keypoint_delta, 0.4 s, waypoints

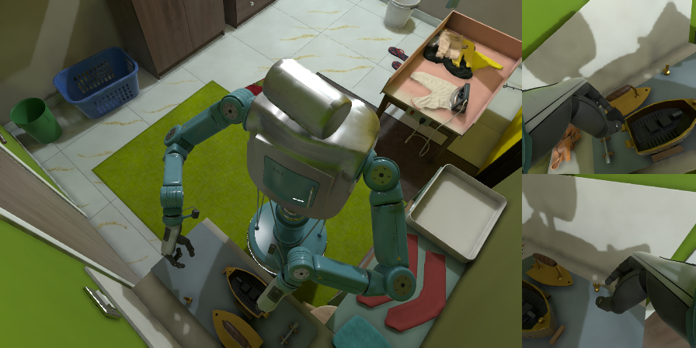R -239 1082 283, 44 84 -32, -60 0 -80, 17, tips 15 25 124, 15 70 126, 6 43 74. L 19 1063 154, -11 99 8, 57 -1 82, 11, tips 16 -28 124, 15 -63 125, 6 -45 63. Base. Camera 1274, 1 87 49, 100 -1 0

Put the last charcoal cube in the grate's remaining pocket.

R500500500t500501500i500499499m500500500 L490596508497501493506501514t501485496i502514495m500500500 B500500500
